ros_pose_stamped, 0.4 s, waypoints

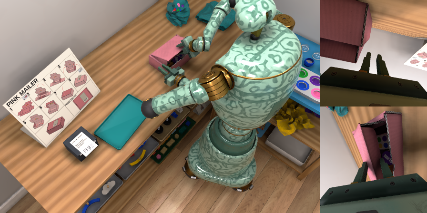R 488 -24 108, 71 0 -70, -70 0 -71, 36. L 464 148 105, 100 -1 -7, 1 100 1, 18. Base. Camera -287 890 1341, 39 -38 -84, -69 -72 0
right_pose: {position: {x: 0.4877, y: -0.0244, z: 0.1081}, orientation: {x: -0.652, y: 0.652, z: -0.272, w: 0.274}}
right_gripper: {position: 0.0359}
left_pose: {position: {x: 0.4636, y: 0.1481, z: 0.1050}, orientation: {x: 0.005, y: 0.733, z: 0.001, w: 0.680}}
left_gripper: {position: 0.0180}
base: {forward: 0.0000, left: 0.0000, turn_left: 0.000}

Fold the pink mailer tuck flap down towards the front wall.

right_pose: {position: {x: 0.4818, y: -0.0243, z: 0.1118}, orientation: {x: -0.652, y: 0.652, z: -0.272, w: 0.274}}
right_gripper: {position: 0.0499}
left_pose: {position: {x: 0.4449, y: 0.2112, z: 0.1090}, orientation: {x: 0.073, y: 0.743, z: 0.058, w: 0.663}}
